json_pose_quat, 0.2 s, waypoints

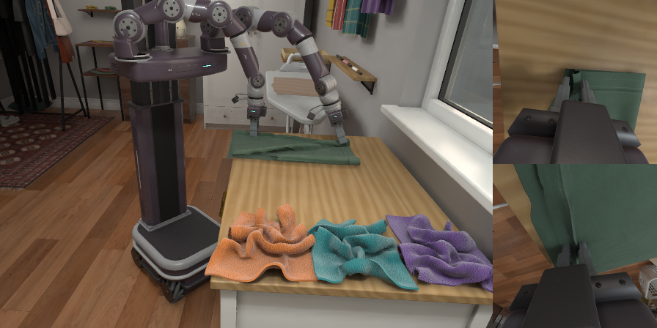R 323 186 180, 0 0 -100, 58 -81 0, 18. L 624 377 199, 35 21 -91, 62 -78 6, 22. Base. Camera 1277 -770 680, -65 63 -43, 68 73 3
{"right": {"position": [0.323, 0.186, 0.180], "rotation": [0.001, -0.952, -0.306, -0.001], "gripper": 0.018}, "left": {"position": [0.624, 0.377, 0.199], "rotation": [0.039, -0.922, -0.326, -0.206], "gripper": 0.022}, "base": [0.000, 0.000, 0.000]}

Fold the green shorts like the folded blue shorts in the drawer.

{"right": {"position": [0.323, 0.185, 0.180], "rotation": [0.002, -0.952, -0.306, -0.005], "gripper": 0.009}, "left": {"position": [0.624, 0.376, 0.198], "gripper": 0.011}}
